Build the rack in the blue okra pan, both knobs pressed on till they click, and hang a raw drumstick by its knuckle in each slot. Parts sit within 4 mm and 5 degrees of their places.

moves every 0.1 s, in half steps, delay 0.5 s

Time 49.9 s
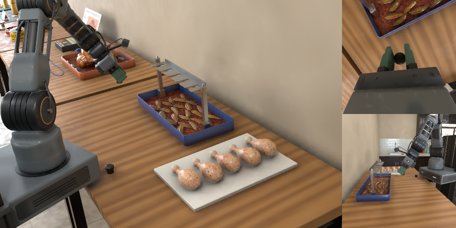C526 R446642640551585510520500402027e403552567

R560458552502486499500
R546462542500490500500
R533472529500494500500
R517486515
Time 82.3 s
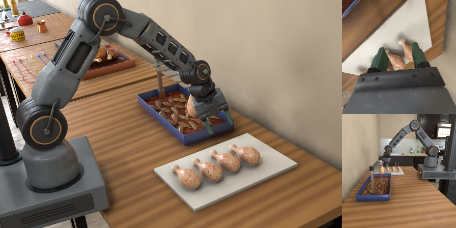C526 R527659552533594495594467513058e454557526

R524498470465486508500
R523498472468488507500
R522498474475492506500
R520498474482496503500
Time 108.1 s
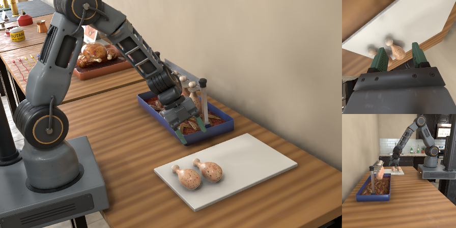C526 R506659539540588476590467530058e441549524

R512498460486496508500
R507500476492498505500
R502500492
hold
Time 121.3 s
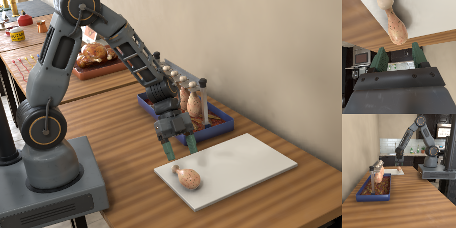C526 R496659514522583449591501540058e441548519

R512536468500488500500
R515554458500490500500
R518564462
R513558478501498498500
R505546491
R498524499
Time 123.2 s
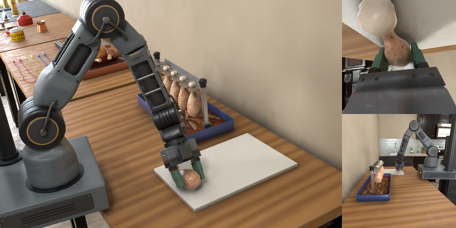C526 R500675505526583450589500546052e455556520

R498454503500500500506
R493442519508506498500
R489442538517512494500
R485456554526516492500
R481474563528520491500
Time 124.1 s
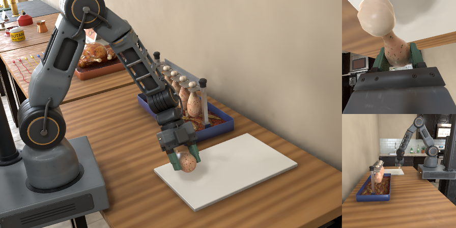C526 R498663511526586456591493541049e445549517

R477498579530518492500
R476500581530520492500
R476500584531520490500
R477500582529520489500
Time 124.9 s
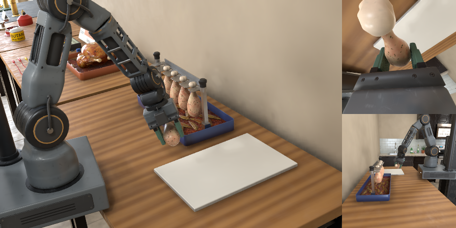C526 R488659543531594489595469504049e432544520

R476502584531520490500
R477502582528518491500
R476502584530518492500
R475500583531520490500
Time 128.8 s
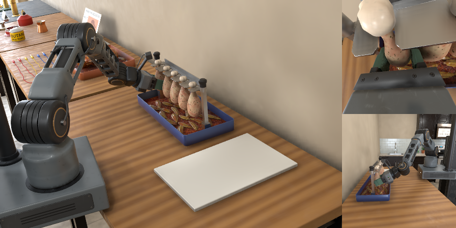C526 R481659655582543538542500409049e424584572

R500500500500500500510
R500500500500500500508
hold
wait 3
R488496493
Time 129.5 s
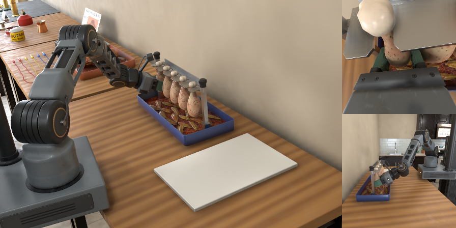C526 R482660655582543538542500409049e425585573

R466490482
R447476476
R437460470
R441454470
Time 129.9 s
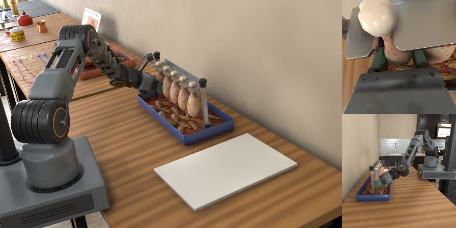C526 R482660655582543538542500409057e425585573

R456458476
R473472487
hold
hold
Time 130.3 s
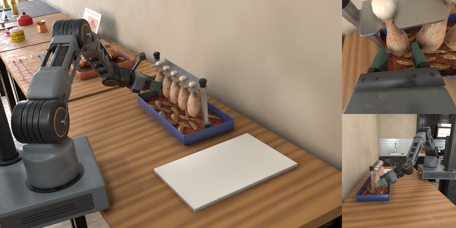C526 R473657652582543539543500410057e421580571

hold
hold
hold
hold
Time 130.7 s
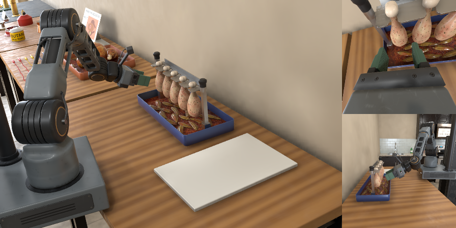C526 R465649647582543539543500410057e416571566

hold
hold
hold
hold
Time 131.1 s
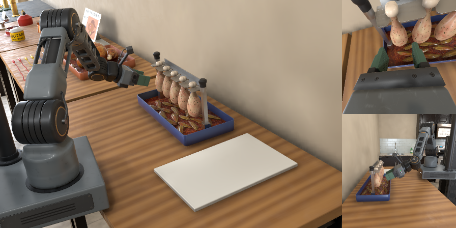C526 R465649647582543538542500409057e416571566

hold
hold
hold
hold
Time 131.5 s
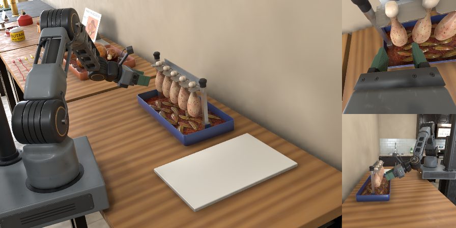C526 R465649647582543538542500409057e416571566

done
